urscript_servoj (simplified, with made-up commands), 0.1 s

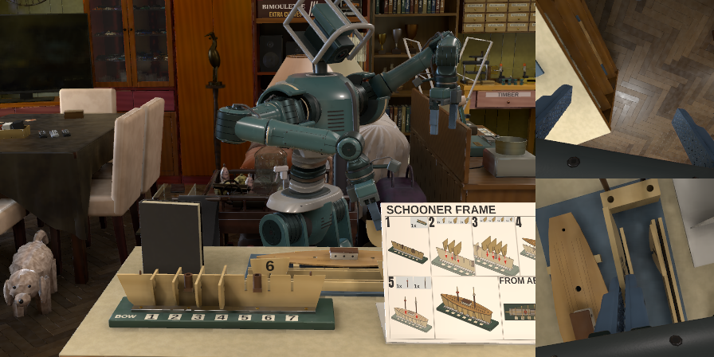R joints 109 76 -116 104 -83 63 -10, 472 -372 153, 28 20 -94, 57 -82 0, 4. L joints 129 30 -109 103 -57 86 -114, 405 101 318, 0 0 -100, 0 100 0, 110. Torso joints 491. Base. Camera 1262 -1717 667, -63 74 -25, 76 65 -2
right: servoj([1.9095, 1.3348, -2.0200, 1.8085, -1.4568, 1.0912, -0.1789])
right: rq_move(246)
left: servoj([2.2586, 0.5270, -1.8978, 1.8051, -0.9915, 1.4953, -1.9831])
left: rq_move(0)
set_torso([0.491])
set_base([0.000, 0.000, 0.0000])

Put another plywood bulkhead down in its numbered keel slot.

right: servoj([1.9633, 1.3915, -2.0133, 1.8261, -1.4766, 1.1507, -0.1114])
right: rq_move(255)
left: servoj([2.2590, 0.5259, -1.8974, 1.8047, -0.9911, 1.4956, -1.9824])
